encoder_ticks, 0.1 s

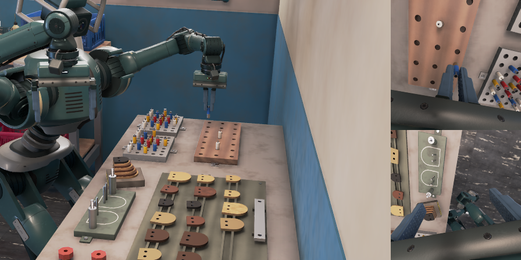R joints 151 60 -122 86 -63 114 -112, 397 -398 247, 0 0 -100, -71 -71 0, 110. L joints 121 56 -105 105 109 -97 -21, 429 272 106, 0 0 -100, -93 -38 0, 10. Torso joints 256. Base. Camera 1211 -1290 640, -44 83 -33, 88 48 4
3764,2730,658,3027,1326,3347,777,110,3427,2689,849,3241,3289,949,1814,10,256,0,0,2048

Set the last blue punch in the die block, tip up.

3763,2731,658,3027,1326,3347,777,110,3423,2647,873,3305,3316,971,1920,7,256,0,0,2048
